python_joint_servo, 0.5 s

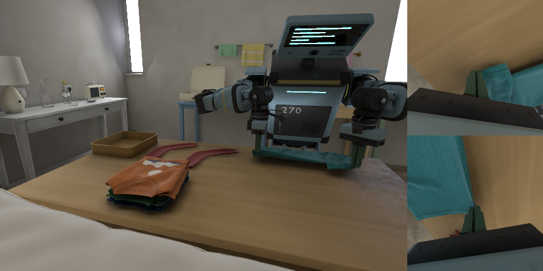R joints 109 40 -72 108 82 -101 -25, 501 -185 57, -1 0 -100, 100 -1 -1, 2. L joints 116 27 -79 87 83 -97 -162, 571 134 64, -1 0 -100, -65 -76 1, 2. Torso joints 299. Base. Camera 1384 -130 354, -92 -29 -27, -30 95 0
right.servo_j([1.899, 0.704, -1.260, 1.880, 1.426, -1.764, -0.433])
right.gripper.move(0.002)
left.servo_j([2.025, 0.477, -1.373, 1.520, 1.451, -1.701, -2.827])
left.gripper.move(0.002)
torso.move(0.299)
base.move(0.000, 0.000, 0.000)

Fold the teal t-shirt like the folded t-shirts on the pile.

right.servo_j([1.910, 0.656, -1.263, 1.753, 1.404, -1.757, -0.513])
right.gripper.move(0.003)
left.servo_j([2.035, 0.384, -1.372, 1.274, 1.417, -1.681, -2.877])
